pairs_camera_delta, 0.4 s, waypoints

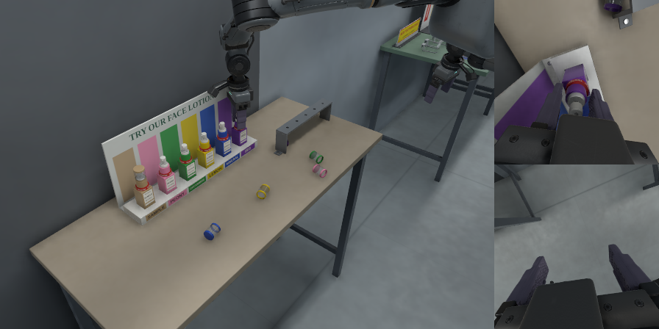R 699 -261 1462, -2 66 75, 79 -46 42, 94. L -27 -142 1315, 0 80 61, 33 57 -75, 42. Base. Camera 1611, 0 -80 -60

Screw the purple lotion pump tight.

L: position x=+0 y=+0 z=+0 rotation rx=-0.1 ry=-14.6 rz=-11.0 grip=-5 | base forward=+0 left=+0 turn_left=+0.0
